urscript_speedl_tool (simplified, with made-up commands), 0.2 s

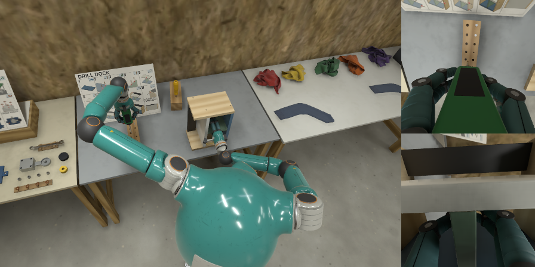R 131 1088 867, -28 0 96, -1 -100 0, 9, tips 0 -14 145, 12 12 146, -12 12 146. L -303 1043 829, 1 100 0, 96 -1 28, 35, tips 0 26 145, 12 -26 146, -12 -26 146. Base. Camera 1235, 5 81 58, 100 -7 0

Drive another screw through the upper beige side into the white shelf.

right: speedl(in_tool([0.000, 0.000, 0.000, 0.00, 0.00, 0.00]), a=5)
right: rq_move(255)
right: set_thumb([0.000, 0.000, 0.000])
right: set_index([0.000, 0.000, 0.000])
right: set_middle([0.000, 0.000, 0.000])
left: speedl(in_tool([-0.107, -0.028, 0.021, 0.00, 0.00, 0.00]), a=5)
left: rq_move(215)
left: set_thumb([0.000, 0.000, 0.000])
left: set_index([0.000, 0.000, 0.000])
left: set_middle([0.000, 0.000, 0.000])
set_base([0.000, 0.000, 0.00])
